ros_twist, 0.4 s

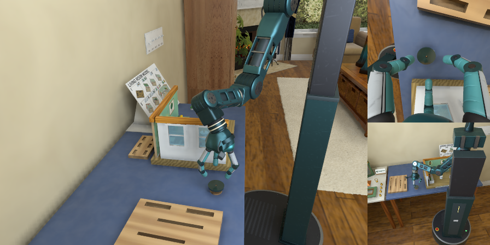R 174 455 92, 9 3 -100, 98 -15 9, 69, tips 0 -43 152, 37 22 153, -37 21 153. Base. Camera -61 1133 631, 41 -80 -44, -90 -44 -5

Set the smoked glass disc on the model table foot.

twist: {linear: {x: -0.005, y: 0.004, z: -0.076}, angular: {x: -0.07, y: 0.18, z: 0.15}}
gripper: {position: 0.069}
thumb: {thumb_x: 0.000, thumb_y: 0.000, thumb_z: 0.000}
index: {index_x: 0.000, index_y: 0.000, index_z: 0.000}
middle: {middle_x: 0.000, middle_y: 0.000, middle_z: 0.000}
cmd_vel: {linear: {x: 0.000, y: 0.000}, angular: {z: 0.000}}
